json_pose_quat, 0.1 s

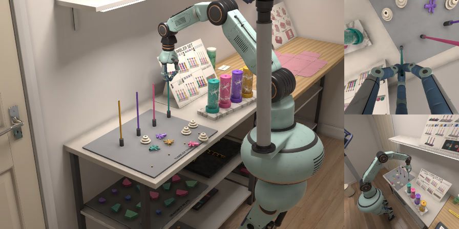R 587 -83 223, 0 1 -100, 85 53 0, 2, tips 0 -8 146, 8 4 146, -9 5 146. Base. Camera -680 1596 1057, 53 -72 -44, -80 -59 0
{"arm": {"position": [0.587, -0.083, 0.223], "rotation": [0.001, -0.486, -0.874, -0.003], "gripper": 0.002, "thumb": [0.000, -0.008, 0.146], "index": [0.008, 0.004, 0.146], "middle": [-0.009, 0.005, 0.146]}, "base": [0.000, 0.000, 0.000]}

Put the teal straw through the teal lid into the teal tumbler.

{"arm": {"position": [0.587, -0.083, 0.230], "gripper": 0.000, "thumb": [0.000, 0.002, 0.140], "index": [-0.006, -0.004, 0.137], "middle": [0.006, -0.003, 0.137]}}
